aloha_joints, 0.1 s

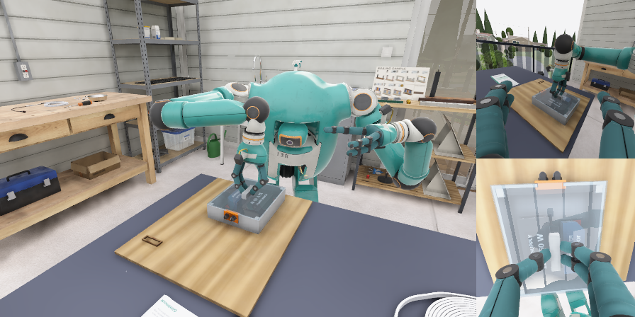R joints 97 63 -58 120 -90 101 12, 437 -163 76, 1 -7 -100, -40 -91 6, 10, tips 0 -15 144, 12 13 146, -12 13 146. L joints 41 36 13 132 -79 68 -114, 413 86 231, 19 -98 -7, -98 -20 5, 126, tips 0 75 145, 12 -74 147, -12 -74 147. Torso joints 385. Camera 1139 -125 454, -92 -9 -37, -9 100 0
[0.718, 0.625, 0.226, 2.308, -1.372, 1.182, -1.986, 1.00, 0.000, 0.075, 0.145, 0.012, -0.074, 0.147, -0.012, -0.074, 0.147, 1.694, 1.107, -1.016, 2.094, -1.571, 1.762, 0.206, 0.08, 0.000, -0.015, 0.144, 0.012, 0.013, 0.146, -0.012, 0.013, 0.146, 0.385]

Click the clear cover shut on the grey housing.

[0.716, 0.624, 0.226, 2.307, -1.372, 1.182, -1.988, 1.00, 0.000, 0.075, 0.145, 0.012, -0.074, 0.147, -0.012, -0.074, 0.147, 1.693, 1.106, -1.016, 2.092, -1.572, 1.761, 0.204, 0.09, 0.000, -0.017, 0.144, 0.012, 0.014, 0.146, -0.012, 0.015, 0.146, 0.385]
